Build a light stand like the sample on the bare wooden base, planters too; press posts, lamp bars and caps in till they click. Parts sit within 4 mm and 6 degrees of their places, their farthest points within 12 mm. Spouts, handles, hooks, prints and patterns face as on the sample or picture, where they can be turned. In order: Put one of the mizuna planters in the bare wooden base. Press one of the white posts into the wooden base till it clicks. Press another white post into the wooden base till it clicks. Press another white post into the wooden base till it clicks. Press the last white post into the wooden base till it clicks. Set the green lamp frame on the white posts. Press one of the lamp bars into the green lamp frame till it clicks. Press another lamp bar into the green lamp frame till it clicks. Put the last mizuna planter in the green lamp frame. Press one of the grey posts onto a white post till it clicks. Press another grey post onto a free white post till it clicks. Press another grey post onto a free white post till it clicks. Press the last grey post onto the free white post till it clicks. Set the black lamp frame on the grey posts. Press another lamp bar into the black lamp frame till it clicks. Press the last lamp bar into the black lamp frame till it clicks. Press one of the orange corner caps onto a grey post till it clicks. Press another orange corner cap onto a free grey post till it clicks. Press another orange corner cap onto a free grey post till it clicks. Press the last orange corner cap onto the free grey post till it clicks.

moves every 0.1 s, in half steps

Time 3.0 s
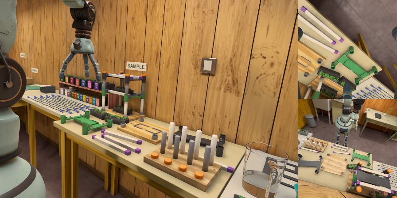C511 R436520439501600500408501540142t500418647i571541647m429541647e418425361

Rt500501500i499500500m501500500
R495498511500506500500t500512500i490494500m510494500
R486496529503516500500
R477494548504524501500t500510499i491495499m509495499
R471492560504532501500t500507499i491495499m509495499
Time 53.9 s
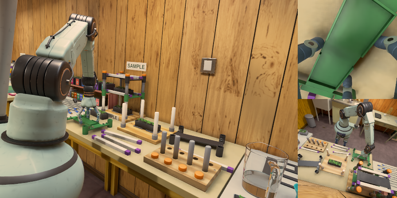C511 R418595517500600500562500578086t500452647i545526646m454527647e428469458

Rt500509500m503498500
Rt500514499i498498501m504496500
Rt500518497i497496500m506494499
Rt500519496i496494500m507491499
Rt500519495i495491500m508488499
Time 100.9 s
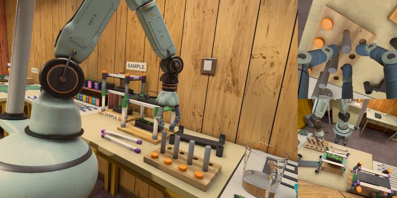C511 R526566431499600500561500579033t500476647i521512647m479512646e474434412

R500552493
R500544500
R500526500
hold
R500500500501502498500
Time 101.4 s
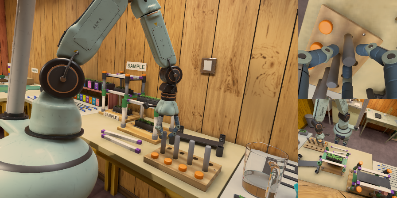C511 R526573430500600500562500579033t500476647i521512647m479512646e481438415

hold
R500500500500500500500
Rt500506500i495497500m505497500
R500498503i490495500m510494500
R500496503499500502500t500506500i493497500m509495500
Rt500506500i495497500m505497500
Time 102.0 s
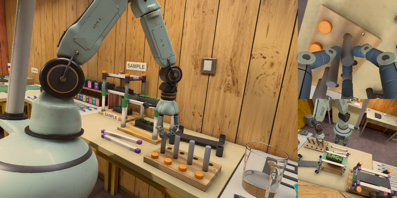C511 R526573430500600500562500579019t500482647i515508647m485508647e481438415

Rt500505498i494497497m505497497
Rt500512493i483491489m516491489
Rt500518490i476487484m523487484
R500496500t500516491i479488486m520489486
R500488500t500519490i476486484m523487484
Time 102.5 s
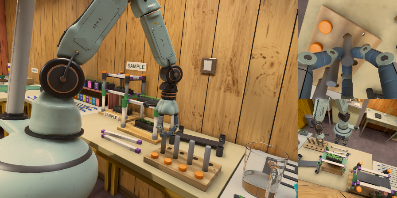C511 R526573430499600500562501579015t500484646i513508646m487507646e480438415

R499468502t500519489i475486482m524487483
R498448503t500520488i474485481m525486482
R491442516
R479444532m526486481
R465450551t500521488i473484480
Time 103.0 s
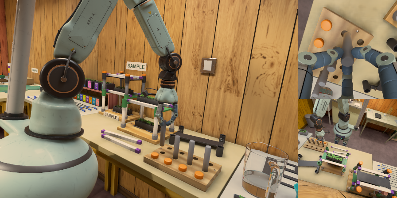C511 R523560434500600499562501579014t500485645i513508646m487507646e471432412

R454454566m527485480
R447454575i473483479
R445452579
R445452579
R445452579
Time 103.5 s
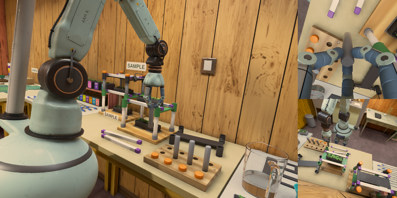C511 R509547454500600499562501579014t500485645i513508646m487507646e459429411

R445450581
R444452580
R444452580
R444452580
R444452580
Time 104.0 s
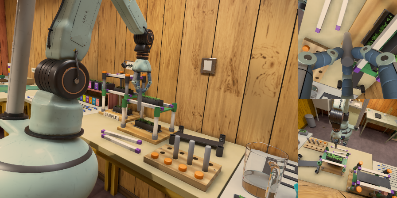C511 R494534476501600499562501578014t500485645i513508646m487507646e454428412

R445452579
R445452581
R448454578
R454464566
R462476552
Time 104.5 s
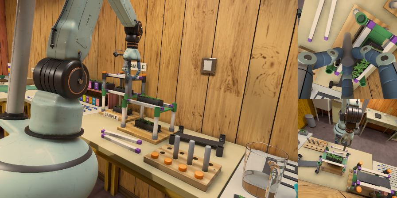C511 R480521496500600499562501578014t500485645i513508646m487507646e453430419

R469490542
R476504537
R483522527
R487534518
R494524508
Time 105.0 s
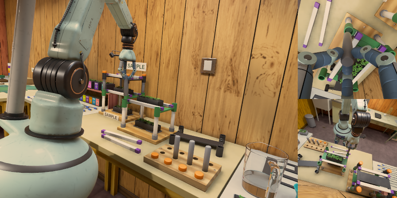C511 R474524505500600499562501578014t500485645i513508646m487507646e453433426

Rm527486481
hold
hold
R499508502502500501500
R499518502
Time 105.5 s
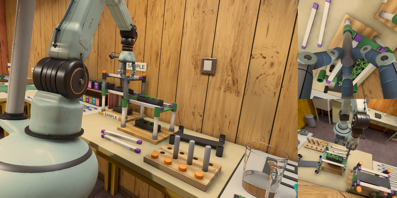C511 R473526505500600500562500578014t500485645i513508646m487508646e453433427

R500526500
R500532500
R500534500
R500534500
R500536500
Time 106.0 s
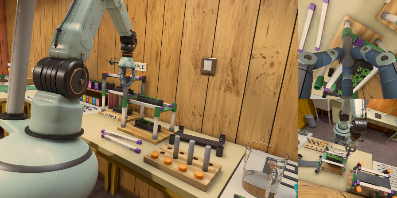C511 R473534506500600500562500578014t500485645i513508646m487508645e454434429

R500538500
R500538500499500502500t500522487i472483479m527484479
Rt500524486i469482476m529482477
Rt500524485i468481475m530482476
Rt500525485
R500532500t500519490i475485483m524485484
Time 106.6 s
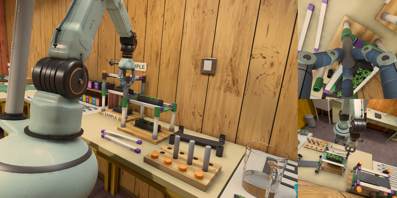C511 R473534505499600501562499578014t500486644i513508645m488508644e454434429

R500516500t500507497i490494496m509494496
R500502500t500499500i501500500m499500500
R499500502t500497500i502501500m498501500
R500496500t500496500i503502500m497502500
R501476498
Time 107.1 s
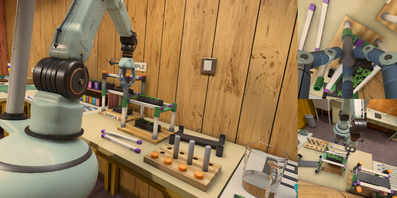C511 R473533505499600500562501578022t500481645i516510645m484510645e454434429

R504454495t500499500
R513448482t500498501i502501501m497501501
R524456471t500497501i503501501m497501501
R529476464t500496501i503501501m496501501
R528496461t500497501m497501501
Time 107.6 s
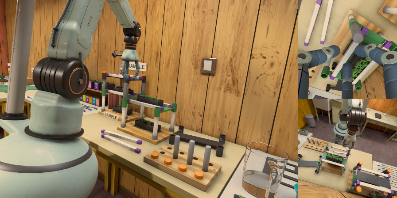C511 R479523499499600500562500578029t500477646i519512646m481511646e454431422

R537514450i502501500m498501501
R547526440
R555534429t500499500
R561540421
R562542419
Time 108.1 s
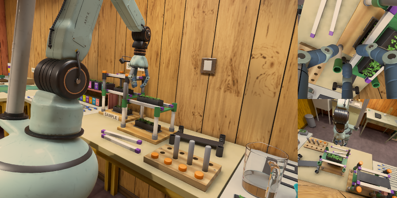C511 R493531480498600501562501579033t500476646i521512646m479512647e454429414

R561542421
R562542419
R565542418500500497500
R562540419
R562540419
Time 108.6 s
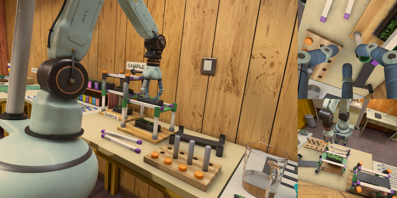C511 R509543458499600501562500579033t500475646i521512646m479512647e458428411

R562542419
R562542422
R564542420
R562542419
R562542419
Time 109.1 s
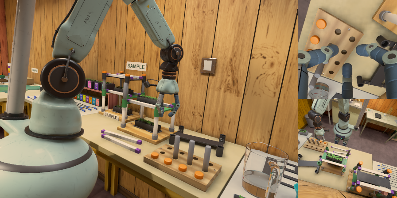C511 R526554436499600501562500579033t500475646i521512646m479512647e468431411

R562542422
R555540431498500496500
R544538443
R529546464
R515556483
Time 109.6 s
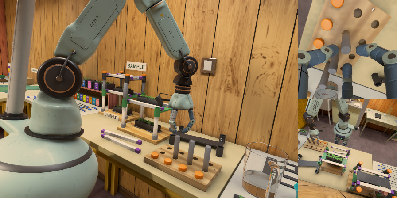C511 R538566421500600501562500579033t500475646i521512646m479512647e481437410

R505554494
R501544498
R500526500
hold
hold
hold
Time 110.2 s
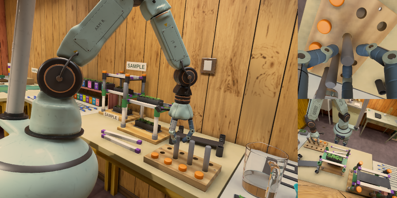C511 R538574421500600500562500579033t500475646i521512646m479512647e488441411

R497500500499500502500t500511500i491494500m509495500
R497498500t500506498i492495497m509495497
Rt500503500i497498500m503498500
R500498500t500502501
Rt500510496i487493494m513493493
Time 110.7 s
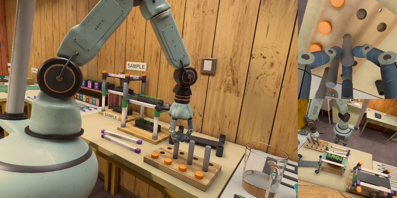C511 R538573421499600500562501579021t500482646i516509646m484509646e487441411

Rt500521489i474485483m527485482
R500496500t500526483i467481474m533481473
R500488500i469482475m531482475
R500468500
R499450504t500524485
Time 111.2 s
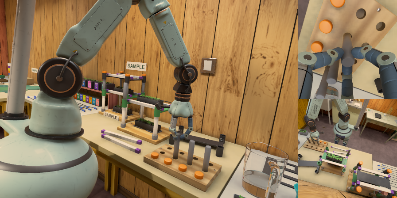C511 R538570421499600500562500579014t500485645i514508645m487507645e485439411

R493442517
R488438533
R483434554
R479432569
R476432577
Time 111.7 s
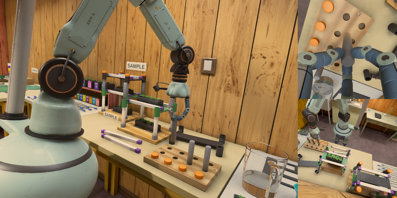C511 R534553432500600499562501579014t500485645i514508645m487507645e473433410

R476432577
R476432574
R476432574
R474432575
R475432578502498501500
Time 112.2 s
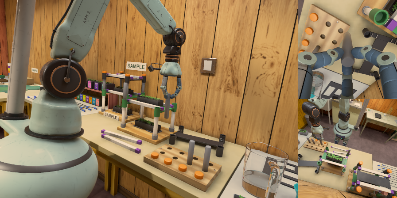C511 R528534453500600499562501579014t500485645i514508645m487507645e464430411

R475440581
R473452584
R470464592
R469474596
R468482598i469481474
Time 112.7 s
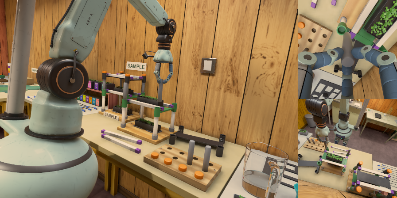C511 R520521477500600499561501579014t500485645i514508645m487507645e463432417

R468490598
R468496598
R467498600
R467498600
R468498598
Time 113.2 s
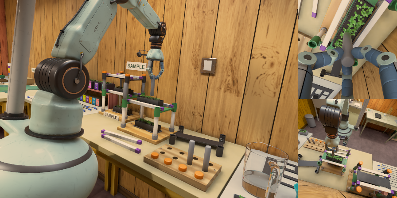C511 R511520504500600499561501579014t500485645i514508645m487507645e466439432

R468498598
R468500598
R467500595
R471502588
R478506571
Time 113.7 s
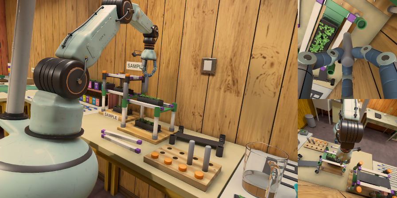C511 R502519530500600499562501579014t500485645i514508645m487507645e467453451

R484514553
R488526533
R493532520
R498522509
hold
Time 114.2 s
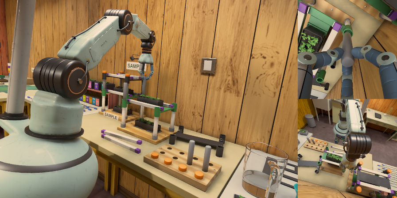C511 R499525539500600500561500579014t500485645i514508645m487507645e467461458

hold
hold
hold
R500508500
R502518501500500503500
R502524501
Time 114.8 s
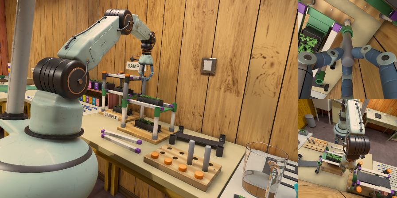C511 R499527538499600500561501579014t500485645i514508645m487507645e467461458

R502528501
R500528500i469480473
R500528500
R501528498
R501528498
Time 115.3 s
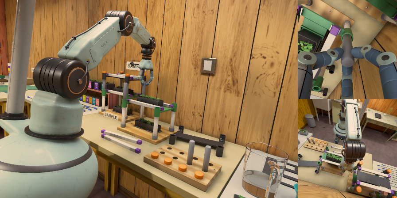C511 R499534539499600500561500579014t500485645i514507645m487507645e468462458

R500538500
R500546503t500525485i469483476m531482475
R499546502
hold
hold
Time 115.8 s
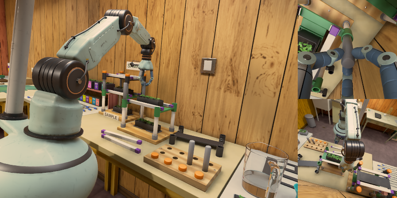C511 R499535538499600502561499579014t500486644i514508644m488507644e468461458

R500522503t500518490i475486484m524486484
R500504503t500507497i491495496m509495496
R502502501t500499500i501500500m499500500
R500498500t500498500i502501500m498501500
R501478498t500497500i502502500m498502500
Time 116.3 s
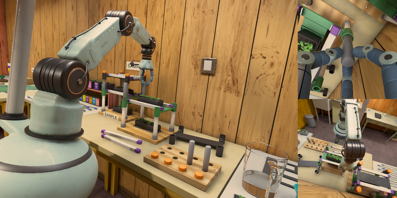C511 R499534538499600500561501579020t500483645i516509645m485509645e468462458

R502458494
R507448480t500499499
R512454469t500499500m498501500
R516474462t500497501i502501501m496502501
R517492453t500496501i503501501m496502501
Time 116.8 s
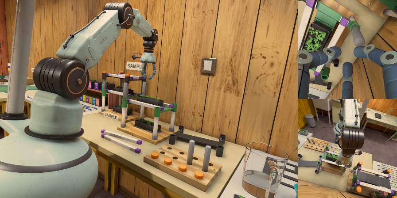C511 R502523531499600500561501579025t500479645i518511645m482511645e468456453

R523506442t500496501i504501501m496502501
R528516428t500497501i503501501
R533524418m498501501
R536528410500502500500t500499501
R537530406
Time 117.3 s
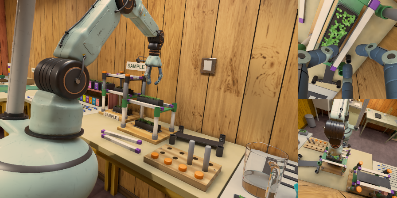C511 R511529510499600501562500578033t500476646i521512646m479513646e469444439

R537530406498500499500
R537530406
R537530406
R537530406
R537530406
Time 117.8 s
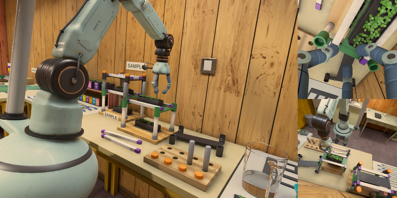C511 R521537484499600501562500579033t500476647i521512646m479513647e469437426

R537530406
R537530406
R539532407
R537530408
R537530406
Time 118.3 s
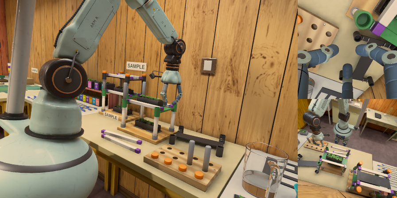C511 R531546458498600501562500579033t500476647i521512646m479513647e472435418

R537530403
R537530406498502499500
R537532406
R536530407
R537532406497500498500
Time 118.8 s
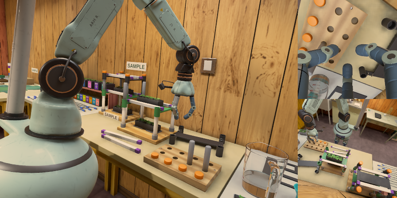C511 R541554432499600501562500578033t500476647i521512646m479513647e478436412

R539530407
R536530410
R530530422
R523532442
R513542465
